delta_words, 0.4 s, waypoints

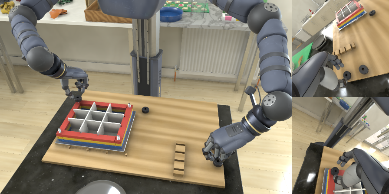R -267 530 700, 0 100 0, 53 0 85, 33, tips 15 23 124, 24 71 126, 7 71 125, -10 40 66, -22 39 59. L 209 575 443, 0 100 0, 100 0 8, 33, tips 15 -23 125, 24 -70 125, 7 -71 125, -10 -40 66, -21 -39 59. Base. Camera 635, -1 62 78, 100 2 0

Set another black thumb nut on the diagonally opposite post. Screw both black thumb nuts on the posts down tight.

R down 24 away 1 tipaway 0 open 1t500500500i500500500m500500500r500500500l500500500 L right 3 down 31 tipnear 1 close 1t500500500r500500500l500500499 B500500500
